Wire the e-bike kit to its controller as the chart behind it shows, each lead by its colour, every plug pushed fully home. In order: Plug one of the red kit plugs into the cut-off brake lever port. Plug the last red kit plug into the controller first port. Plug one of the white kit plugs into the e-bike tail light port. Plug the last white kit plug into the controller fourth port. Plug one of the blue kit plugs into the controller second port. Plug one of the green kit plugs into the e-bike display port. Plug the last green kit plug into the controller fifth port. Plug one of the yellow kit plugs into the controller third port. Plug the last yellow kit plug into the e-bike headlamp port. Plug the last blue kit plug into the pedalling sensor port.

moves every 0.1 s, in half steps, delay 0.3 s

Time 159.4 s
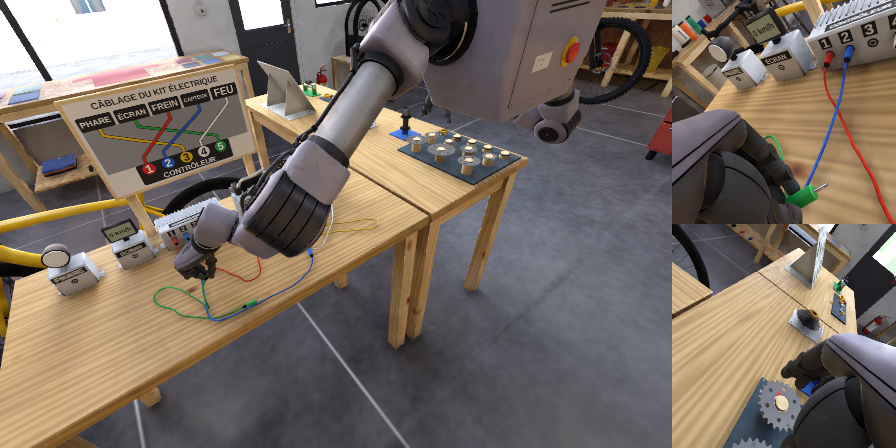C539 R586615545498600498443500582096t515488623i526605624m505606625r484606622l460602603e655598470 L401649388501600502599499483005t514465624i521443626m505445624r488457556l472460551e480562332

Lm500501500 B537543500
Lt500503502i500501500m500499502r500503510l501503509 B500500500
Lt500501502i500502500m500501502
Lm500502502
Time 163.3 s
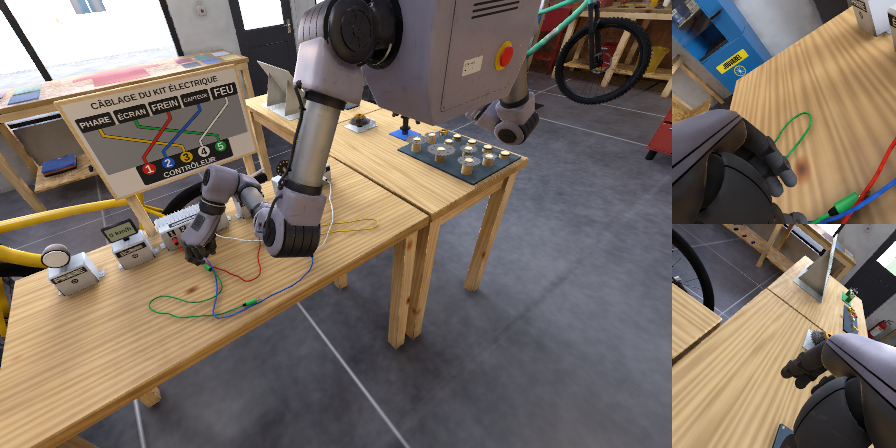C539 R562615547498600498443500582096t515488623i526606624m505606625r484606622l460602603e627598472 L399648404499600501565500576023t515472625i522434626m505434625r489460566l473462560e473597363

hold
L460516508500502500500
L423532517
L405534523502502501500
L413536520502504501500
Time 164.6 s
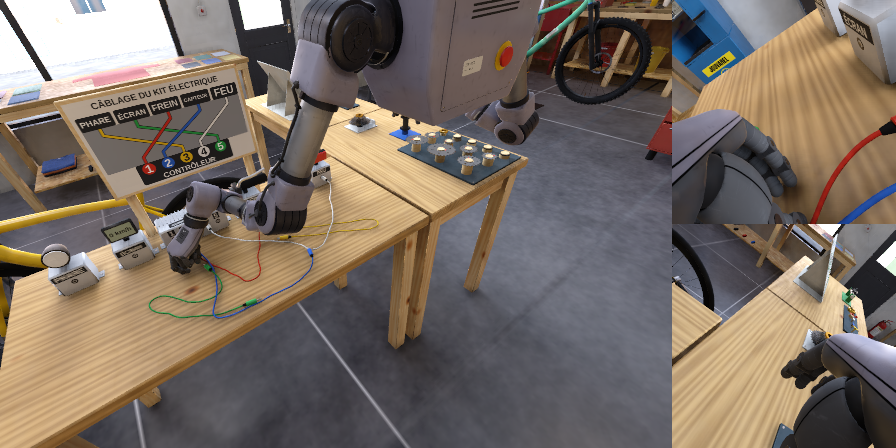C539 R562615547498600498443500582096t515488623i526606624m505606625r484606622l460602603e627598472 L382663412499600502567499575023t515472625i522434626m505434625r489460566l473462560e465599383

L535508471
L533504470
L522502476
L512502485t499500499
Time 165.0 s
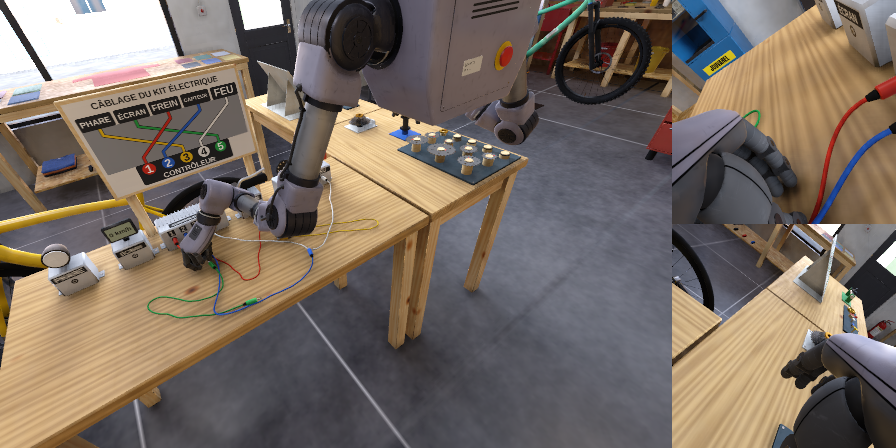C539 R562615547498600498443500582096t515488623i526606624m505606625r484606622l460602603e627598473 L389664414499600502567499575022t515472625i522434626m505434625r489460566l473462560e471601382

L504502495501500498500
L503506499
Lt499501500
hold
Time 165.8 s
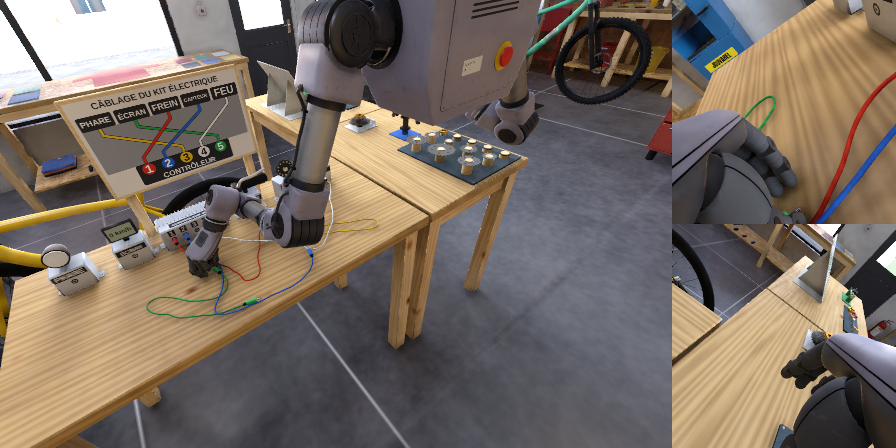C539 R562615547498600498443500582096t515488623i526606624m505606625r484606622l460602603e627598472 L394665409499600502566499575022t515472624i522435625m505435625r489460566l473462560e474601375

L509498516500486500500
L511498515500490500500
L516498504
L521498491t501500501
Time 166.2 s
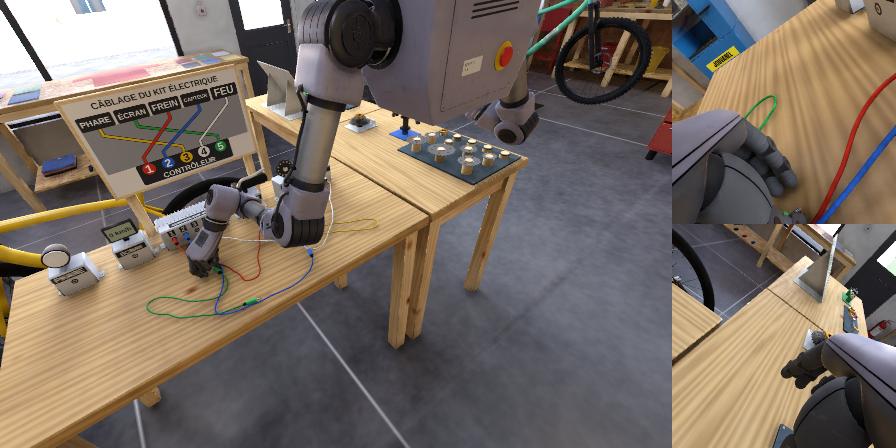C539 R562615547498600498443500582096t515488623i526606624m505606625r484606622l460602603e627598472 L395665409499600502565499576022t515472624i522435626m505435625r489460566l473462560e474601376

L525500484
L527502480
L525502480
L516504487
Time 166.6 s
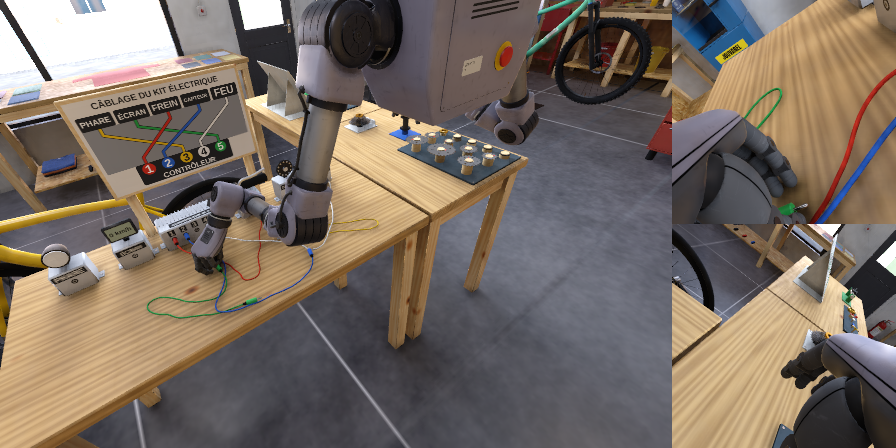C539 R562615547498600498443500582096t515488623i526606624m505606625r484606622l460602603e627598472 L398664410499600502561499579022t515472624i522434626m505435625r489460566l473462560e476602377

L507506494501500498500t499501500
L503504499
L503504499
Lt498501499
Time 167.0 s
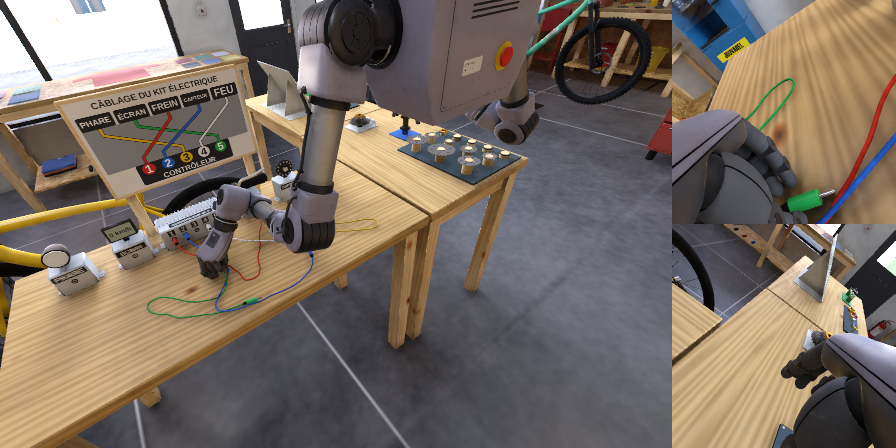C539 R562615547498600498443500582096t515488623i526606624m505606625r484606622l460602603e627598473 L403665406499600502561499579022t516471625i522434626m505435625r489460566l473462560e480602372

hold
hold
L502500501500506500500
L499498502500514500500
L499498504500522500500t499501501
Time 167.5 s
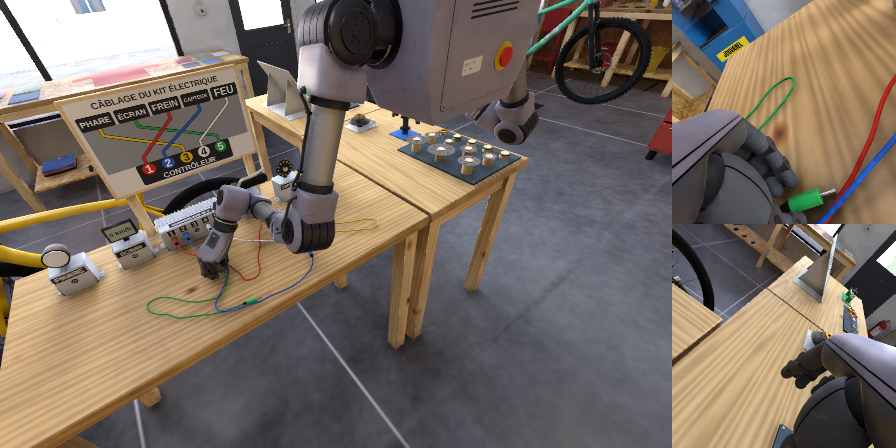C539 R561615547498600498443500582096t515488623i526606624m505606625r484606622l460602603e627598472 L403665406499600502561499579022t515471624i522435625m505435625r489460566l473462560e480601371

L498500506500526500500
L499502504500518500500
L500506500
L503508499t499502500
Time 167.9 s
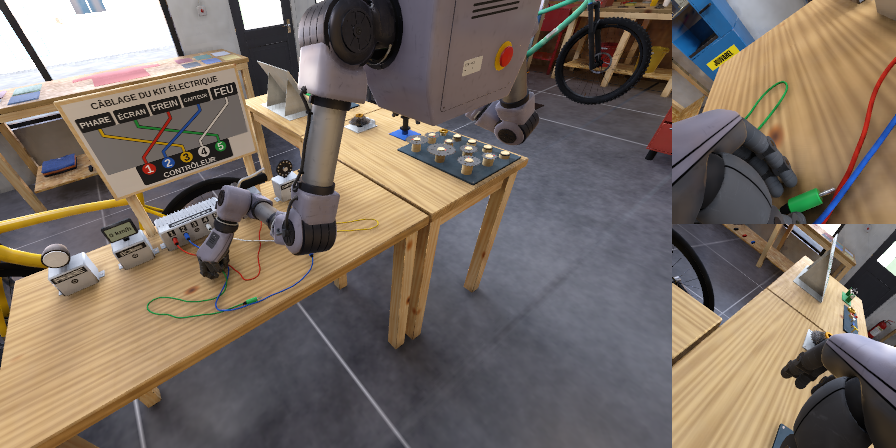C539 R562615547498600498443500582096t515488623i526606624m505606625r484606622l460602603e627598472 L403664407499600502568499573022t515471624i522434626m505435625r489460566l473462560e481601369

L504508500501500498500
L504510500
hold
Lt500501500i500499500
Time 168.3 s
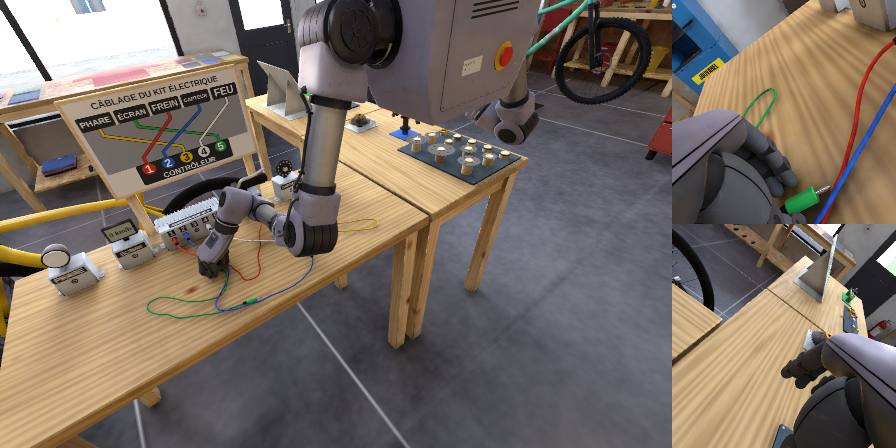C539 R561615547498600498442500582096t515488623i526606624m505606625r484606622l460602603e627598472 L402665407499600502574499567022t515472624i522435625m505435625r489460566l473462560e481601368

hold
Lt500499500i500501500m500501500
Lt501498500
Lt501493498i500503499m500503499r500500498l500500498
Lt501489498i500505499m500504499r500500497
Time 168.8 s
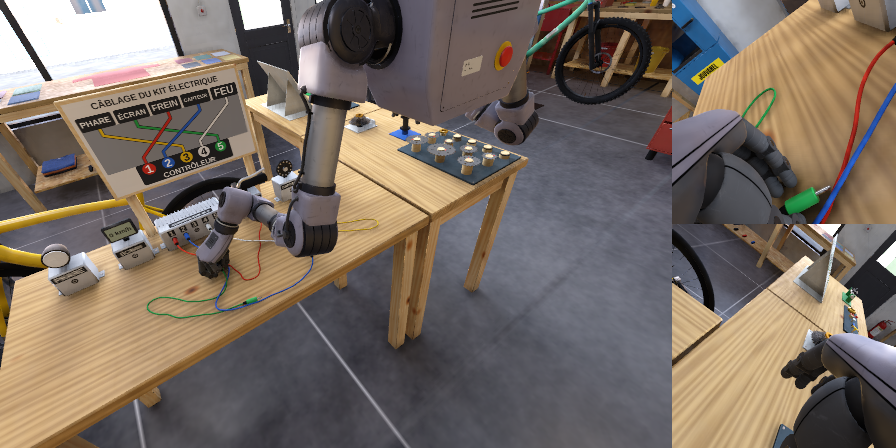C539 R561615547498600498443500582096t515488623i526606624m505606625r484606622l460602603e627598472 L402665407499600502574499567022t515472624i522435625m505435625r489460566l473462560e481601368

Lt501490498m500504499l500500497
L506508500r500500497
Lt500496499i500505499m500503499r500500497l500500498
Lt500499500m500502500l500500498
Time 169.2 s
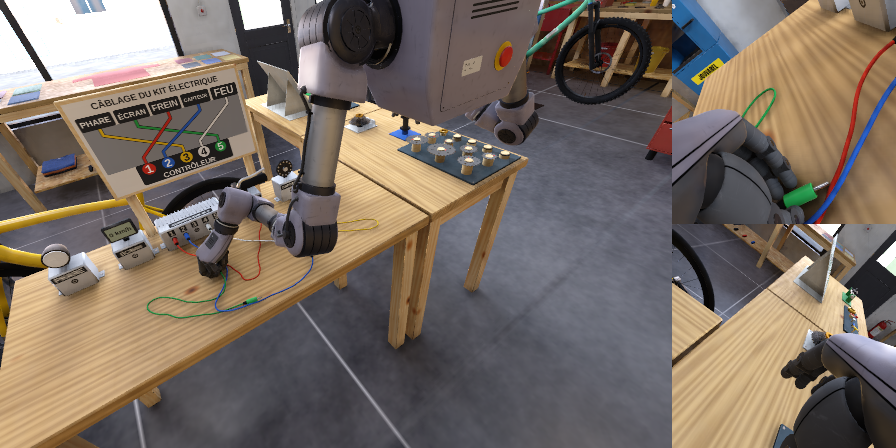C539 R561615547498600498443500582096t515488623i526606624m505606625r484606622l460602603e627598472 L402665407499600502574499567012t515465623i522436625m505438624r489460564l473462558e481601368

Lt500501500i500503500m500501500r500500497l500500498
Lt500502501m500500501l500500498
Lt500502500r500499498l500499499
Lt500501500r500499500
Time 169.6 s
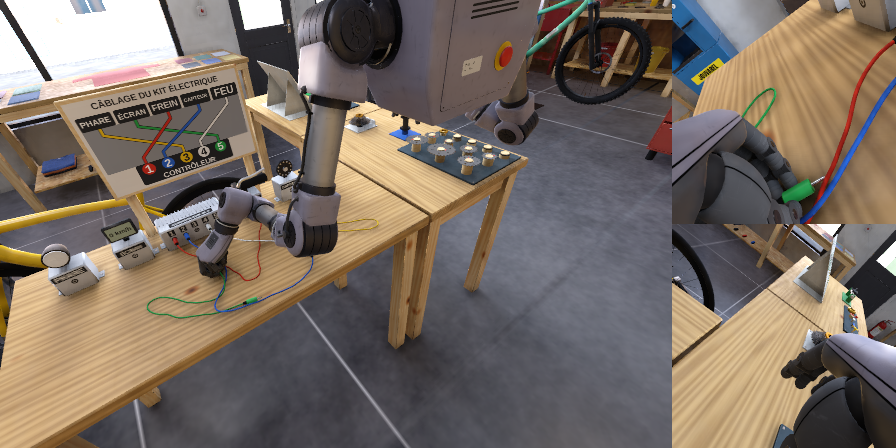C539 R561615547498600498443500582096t515488623i526606624m505606625r484606622l460602603e627598472 L402665407499600502574499567008t516462623i522438624m505440624r489460561l473462555e481601368

L506508500497498503500t500495499i500504499m500503499
L507508503493498506500t500493499i500505499r500499499l500499499
L507508503495500502500t500493498i500505499m500503499r500499498l500499498
Lm500503499
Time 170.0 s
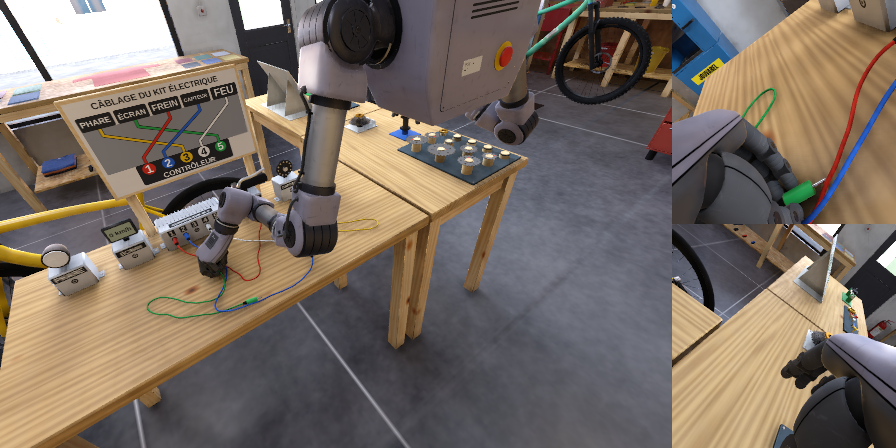C539 R561615547498600498443500582096t515488623i526606624m505606625r484606622l460602603e627598472 L402665407499600502574500567010t516464623i522439625m505440625r488459559l473462554e481601368

Lt500494498i499506498m500504498r500499498l500499498
hold
hold
L503506499
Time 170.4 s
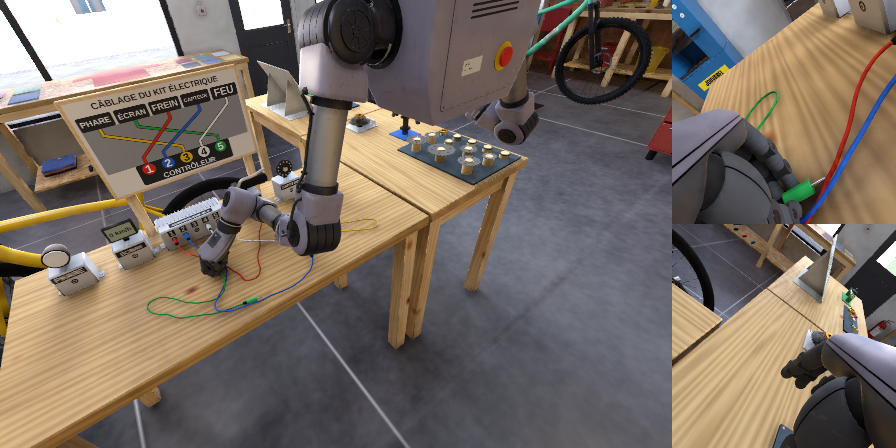C539 R561615547498600498443500582096t515488623i526606624m505606625r484606622l460602603e627598472 L403665407496600499574504567007t516462623i522439625m505441624r488458557l472461552e483602370

L503504499
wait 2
L494478500501502498500
L477452498503504497500
L445438494505510498500
L423440489503514497500
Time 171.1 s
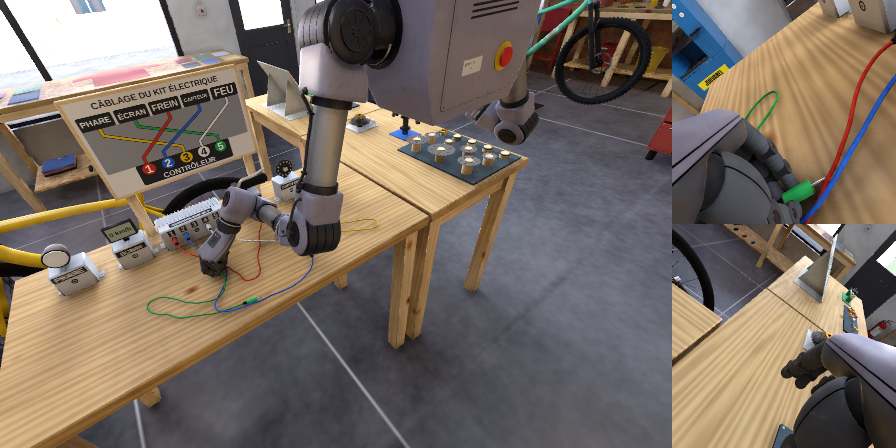C539 R561615547498600498443500582096t515488623i526606624m505606625r484606622l460602603e627598472 L403665407496600499574503567007t516462623i522440625m505441624r488457556l472460551e483602370

L428452492501514496500
L444466495501512498500
L469482497
hold
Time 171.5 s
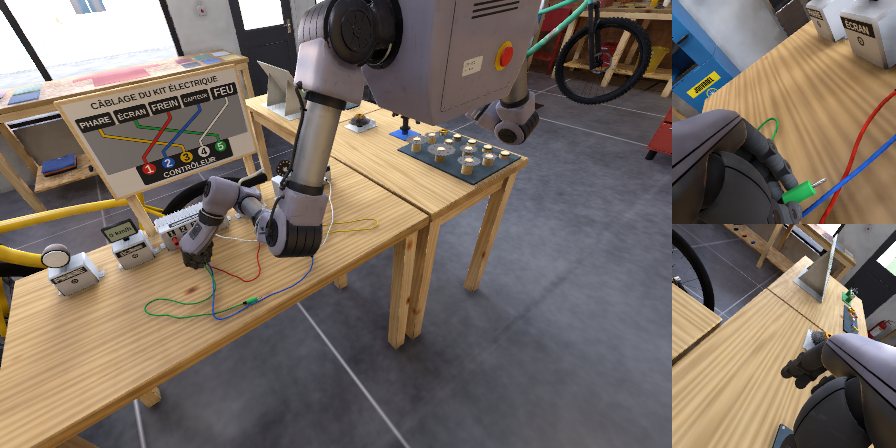C539 R562615547498600498442500582096t515488623i526606624m505606625r484606622l460602603e627598473 L392653406499600502579500562007t515462623i522440625m505441624r488457556l472460551e472596363

L500502500
hold
L500500500
B501506500
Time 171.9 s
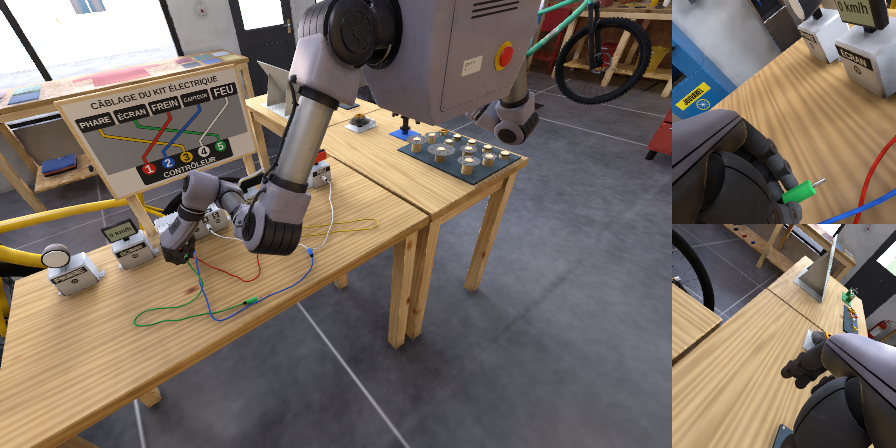C539 R562615547498600498442500582096t515488623i526606624m505606625r484606622l460602603e627598473 L385649405500600502582499557007t515462623i522440625m505441624r488457556l472460551e465592361

B504519500
B506534500
B508545500
B510551500
